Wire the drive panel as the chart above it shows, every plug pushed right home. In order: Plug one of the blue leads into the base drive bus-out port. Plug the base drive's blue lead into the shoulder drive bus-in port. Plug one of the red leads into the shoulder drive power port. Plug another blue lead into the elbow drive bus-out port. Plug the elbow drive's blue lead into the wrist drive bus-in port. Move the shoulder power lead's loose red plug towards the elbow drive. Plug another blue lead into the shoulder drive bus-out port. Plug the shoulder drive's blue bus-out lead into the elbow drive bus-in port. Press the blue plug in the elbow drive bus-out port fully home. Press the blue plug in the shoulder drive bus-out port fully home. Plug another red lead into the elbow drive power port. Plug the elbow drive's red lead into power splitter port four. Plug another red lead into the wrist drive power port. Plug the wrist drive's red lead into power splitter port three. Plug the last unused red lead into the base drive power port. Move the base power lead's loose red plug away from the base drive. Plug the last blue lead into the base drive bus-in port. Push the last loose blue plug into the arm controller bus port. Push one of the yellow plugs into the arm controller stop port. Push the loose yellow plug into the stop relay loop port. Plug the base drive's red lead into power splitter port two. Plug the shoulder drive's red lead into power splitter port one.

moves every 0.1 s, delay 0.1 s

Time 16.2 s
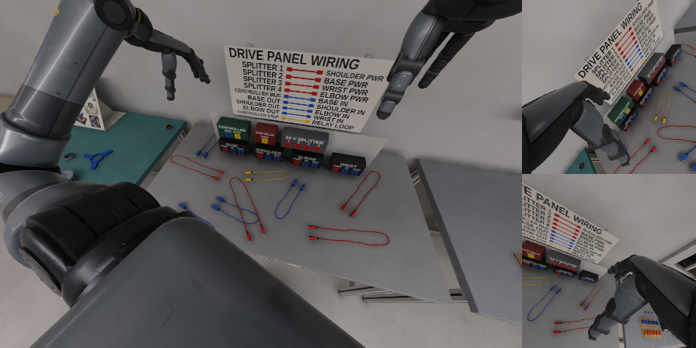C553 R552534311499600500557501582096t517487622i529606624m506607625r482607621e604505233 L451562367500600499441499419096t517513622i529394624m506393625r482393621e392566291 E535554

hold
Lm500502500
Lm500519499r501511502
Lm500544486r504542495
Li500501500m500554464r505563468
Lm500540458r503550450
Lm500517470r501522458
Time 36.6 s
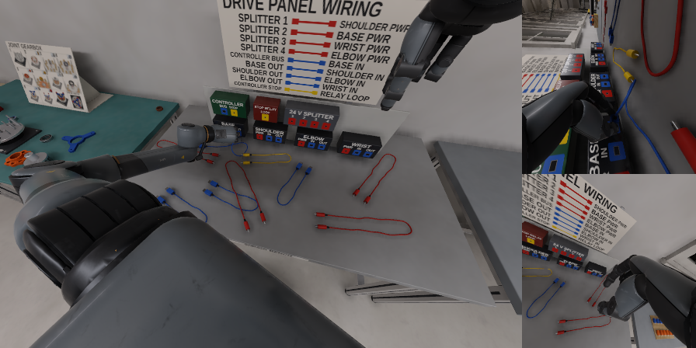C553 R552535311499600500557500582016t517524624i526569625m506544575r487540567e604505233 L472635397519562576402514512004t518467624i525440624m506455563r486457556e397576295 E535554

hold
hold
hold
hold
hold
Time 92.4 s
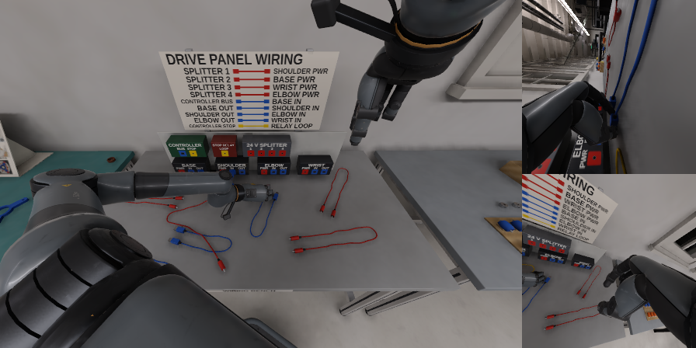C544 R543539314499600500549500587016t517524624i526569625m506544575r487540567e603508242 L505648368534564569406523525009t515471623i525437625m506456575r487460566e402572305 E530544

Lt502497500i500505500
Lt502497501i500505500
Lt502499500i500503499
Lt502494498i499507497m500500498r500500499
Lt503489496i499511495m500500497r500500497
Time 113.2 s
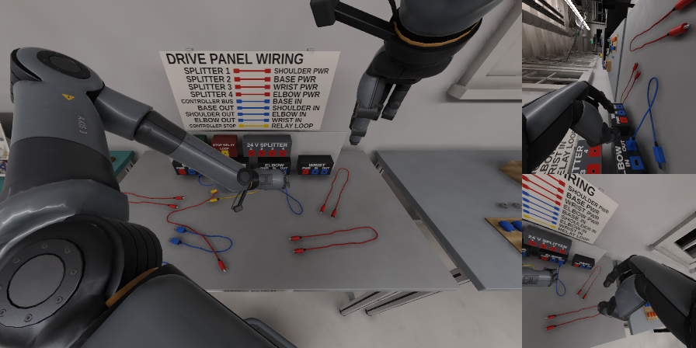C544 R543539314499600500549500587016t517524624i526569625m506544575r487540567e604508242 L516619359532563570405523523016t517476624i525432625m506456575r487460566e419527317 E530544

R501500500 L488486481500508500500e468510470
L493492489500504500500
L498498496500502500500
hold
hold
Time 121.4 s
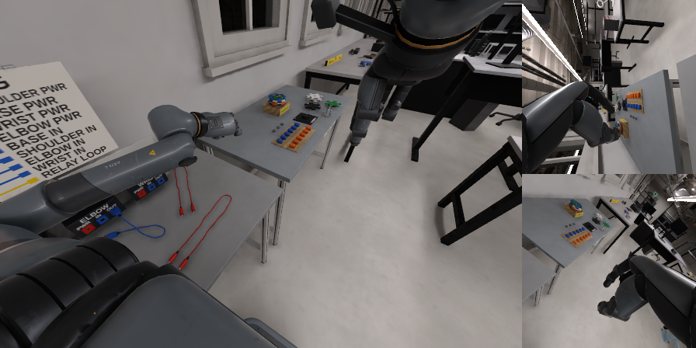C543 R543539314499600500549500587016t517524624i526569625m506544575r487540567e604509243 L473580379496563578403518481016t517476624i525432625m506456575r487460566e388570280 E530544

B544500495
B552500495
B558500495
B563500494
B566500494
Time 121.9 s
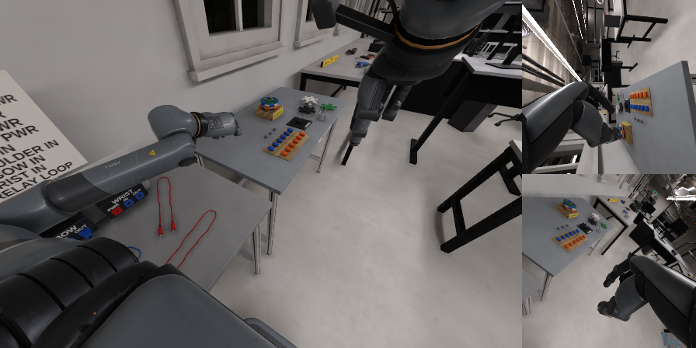C544 R543539314499600500549500587016t517524624i526569625m506544575r487540567e604508242 L473580379496563578403518481016t517476624i525432625m506456575r487460566e387570279 E530544

B568500494
B569500494
L500500500 B568499494
B566499494
B562500496
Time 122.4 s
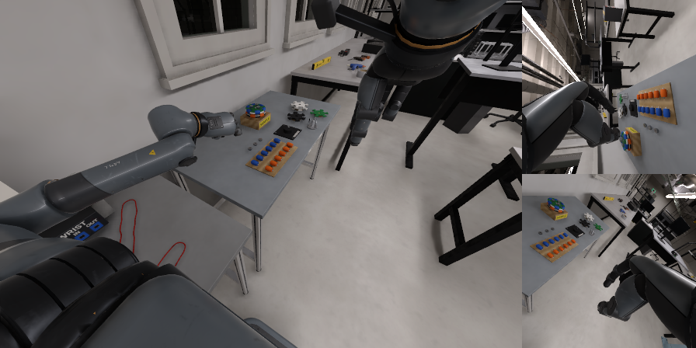C544 R543539314499600500549501587016t517524624i526569625m506544575r487540567e603508241 L473581379496563577403518481016t517476624i525432625m506456575r487460566e387570279 E530544

B556500498
B548500497
B541500496
B532500497
B523500498
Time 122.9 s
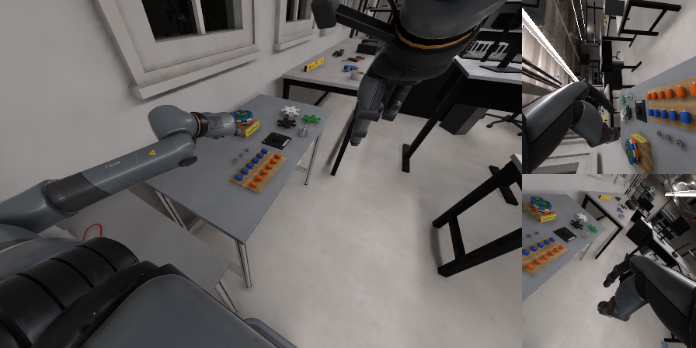C544 R543540314499600500549501587016t517524624i526569625m506544575r487540567e603508241 L473581378496563577403517481016t517476624i525432625m506456575r487460566e386570278 E530544

B512500499
B504500502
B500500507
B500500514
B500500522
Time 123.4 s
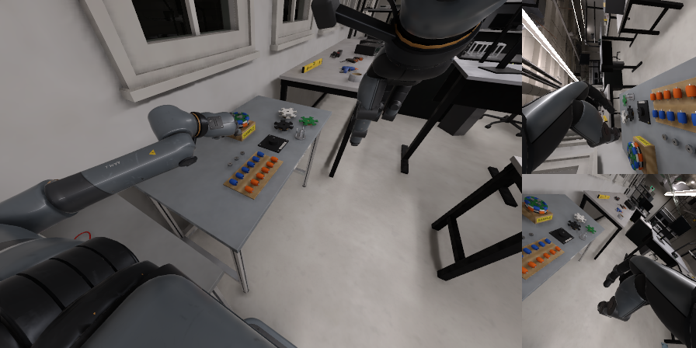C544 R543539314499600500549501587016t517524624i526569625m506544575r487540567e603508242 L473581379496563577403518481016t517476624i525432625m506456575r487460566e387570279 E530544

L500501502 B500500529
R499500502 L499501501 B500500535
B500500541
B499500547
R499500499 L499499499 B499500553
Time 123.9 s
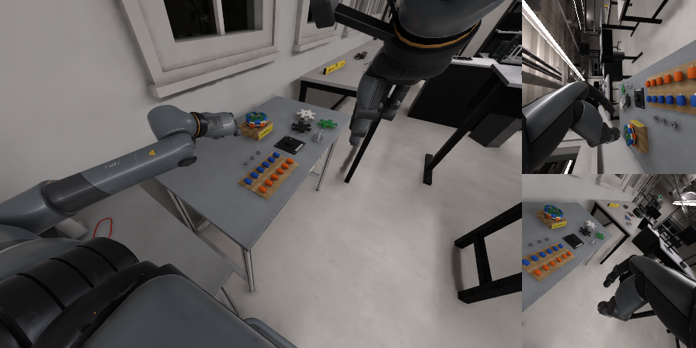C544 R543539314499600500549501587016t517524624i526569625m506544575r487540567e603508241 L473581378496563577403518481016t517476624i525432625m506456575r487460566e386570278 E530544

B500500559
B500500564
L499500501 B500500568
B500500572
R504500498 B499501494
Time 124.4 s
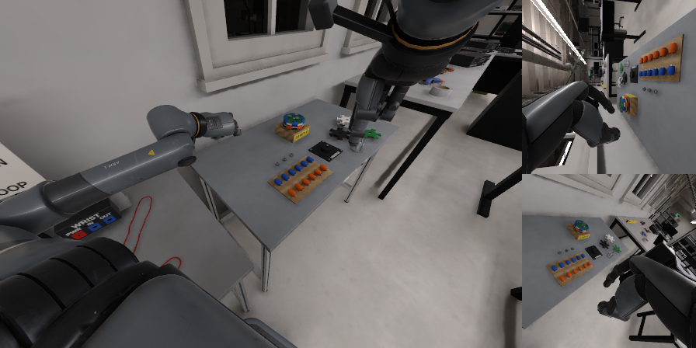C544 R543539314500600500549501587016t517524624i526569625m506544575r487540567e604508241 L473581378497563577403518481016t517476624i525432625m506456575r487460566e388570278 E530544

L505500499 B496504475
B496506471
R498499497
hold
hold
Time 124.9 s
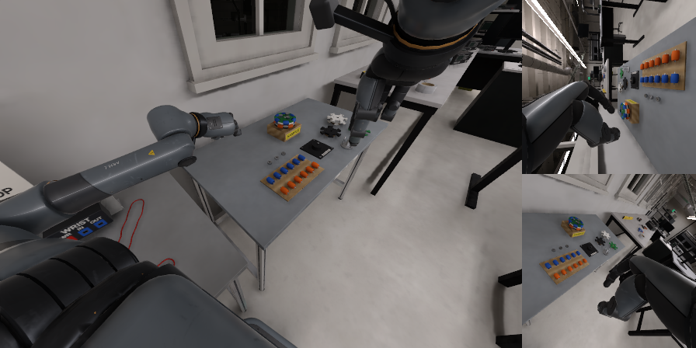C544 R543539314499600500549500587016t517524624i526569625m506544575r487540567e602508243 L472580379496563578403517481016t517476624i525432625m506456575r487460566e386570279 E530544

hold
hold
L502498498
hold
hold
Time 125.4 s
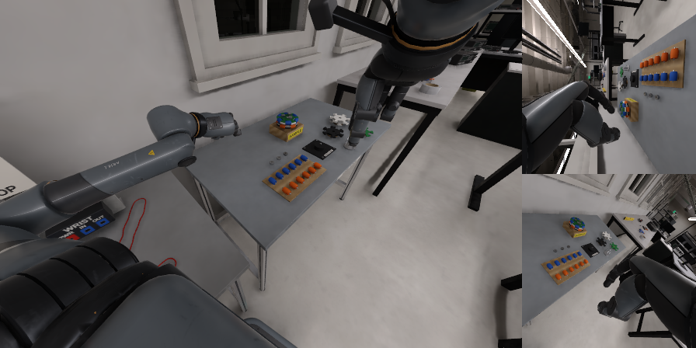C544 R543540314499600500549501587016t517524624i526569625m506544575r487540567e602508242 L472581379496563578403518481016t517476624i525432625m506456575r487460566e386570279 E530544

hold
B500500500
hold
hold
hold
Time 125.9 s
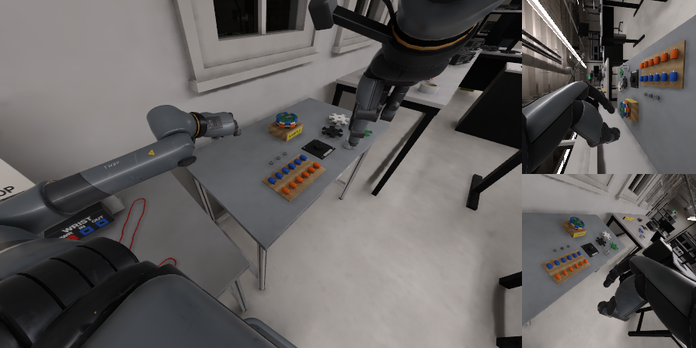C544 R543540314499600500549501587016t517524624i526569625m506544575r487540567e603508242 L472581379496563577403518481016t517476624i525432625m506456575r487460566e386570278 E530544

hold
hold
B501500497
B500500493
B500500490
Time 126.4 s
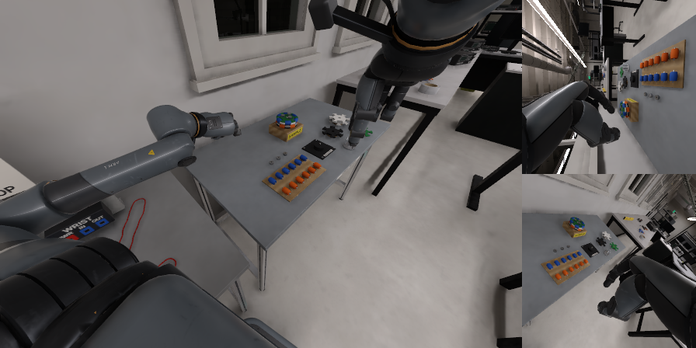C544 R543540314499600500549501587016t517524624i526569625m506544575r487540567e603508242 L472581379496563577403518481016t517476624i525432625m506456575r487460566e387570278 E530544

B500500491
B500500502 E502500
L499500500 E516500
R498500501 L497500500 E544500
E578500
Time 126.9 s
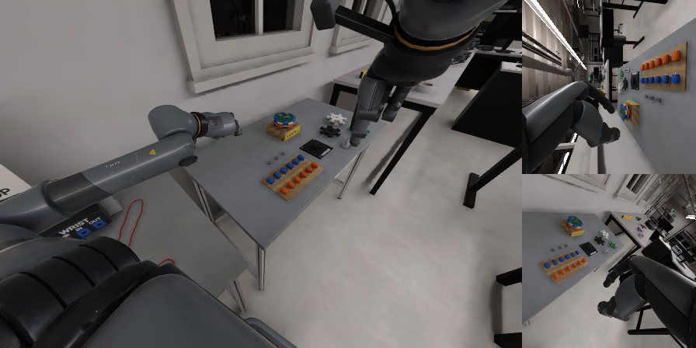C544 R544540314499600500550501586016t517524624i526569625m506544575r487540567e603508240 L475581379497563578403517482016t517476624i525432625m506456575r487460566e387570280 E530544

L500500500 E609500
R502500498 L503500499 E630500
E638500
E631500
E610500
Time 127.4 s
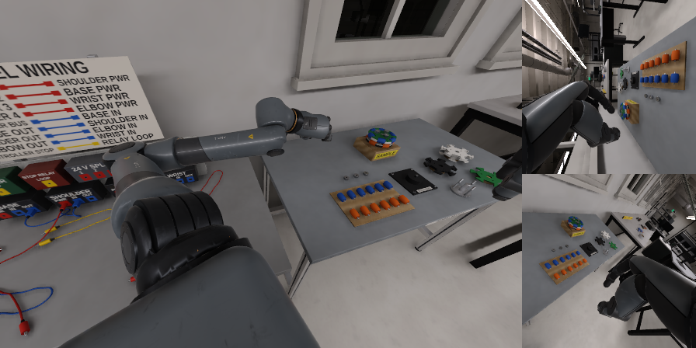C544 R583540278499600500588500547016t517524624i526569625m506544575r487540567e595508185 L559581370539563567408518536016t517476624i525432625m506456575r487460566e432570332 E562544

E577500
hold
hold
hold
hold
